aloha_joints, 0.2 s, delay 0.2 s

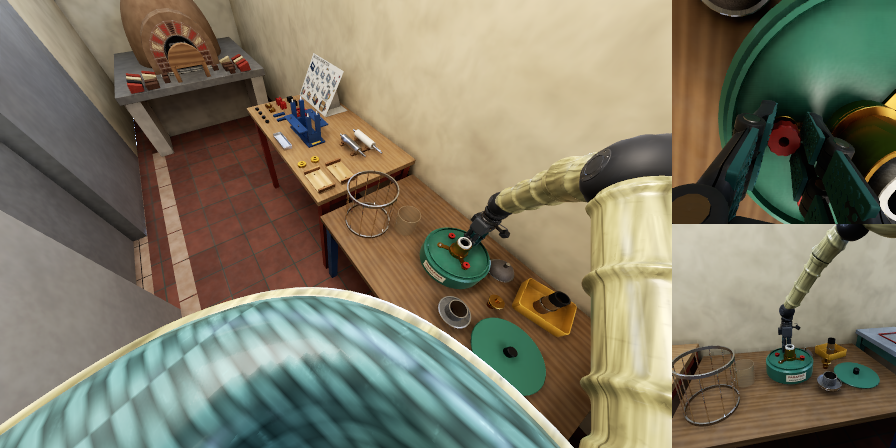R joints 103 -12 4 66 -1 -37 128, 881 -36 817, 0 0 -100, -91 41 0, 25. Torso joints 780. Base. Camera 106 50 1621, 46 40 -80, 66 -75 0
[1.803, -0.208, 0.067, 1.154, -0.024, -0.646, 2.231, 0.22, 0.780, 0.000, 0.000, 0.000]

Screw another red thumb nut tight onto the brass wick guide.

[1.781, -0.092, 0.248, 1.142, -0.365, -0.680, 1.456, 0.29, 0.780, 0.000, 0.000, 0.000]
